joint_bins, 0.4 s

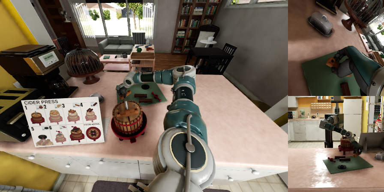R joints 94 83 -111 87 79 -38 19, 533 -508 69, -1 0 -100, 99 -15 -1, 19, tips 15 29 124, 24 63 125, 7 64 125, -10 40 60, -21 40 54. Torso joints 769. Base. Head -61 41. Camera 94 -80 591, 37 -65 -66, -87 -49 0

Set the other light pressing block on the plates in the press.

133 134 133 141 114 116 144 13 128 128 128 128 128 128 128 128 128 128 129 126 128 129 126 128 128 128 128 128 128
